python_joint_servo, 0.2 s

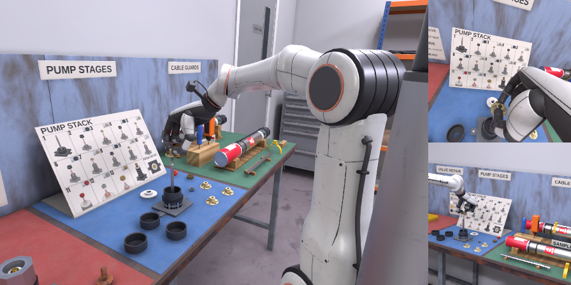R joints 18 -4 103 19 62 -42, 605 -14 994, 1 37 -93, 100 0 2, 3, tips 25 49 155, 25 84 157, 9 63 95, -14 59 85, -30 58 77. Torso joints 307. Camera -103 382 1281, 75 -60 -30, -62 -79 3
arm.servo_j([0.307, -0.065, 1.794, 0.335, 1.079, -0.735])
arm.gripper.move(0.003)
arm.move_thumb(0.025, 0.049, 0.155)
arm.move_index(0.025, 0.084, 0.157)
arm.move_middle(0.009, 0.063, 0.095)
arm.move_ring(-0.014, 0.059, 0.085)
arm.move_little(-0.030, 0.058, 0.077)
torso.move(0.307)

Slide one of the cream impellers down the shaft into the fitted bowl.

arm.servo_j([0.308, -0.062, 1.804, 0.347, 1.073, -0.753])
arm.gripper.move(0.000)
arm.move_thumb(0.026, 0.051, 0.153)
arm.move_index(0.026, 0.081, 0.156)
arm.move_middle(0.009, 0.063, 0.096)
arm.move_little(-0.030, 0.057, 0.077)
